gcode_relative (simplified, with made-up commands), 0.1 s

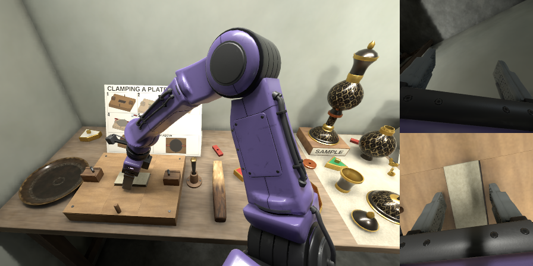R 542 -237 67, 31 21 -93, 58 -81 1, 70. L 380 448 329, 0 0 -100, 0 100 0, 94. Base. Head -52 37. Camera 104 -68 563, 50 -62 -60, -78 -62 0

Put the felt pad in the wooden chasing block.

G4 P0
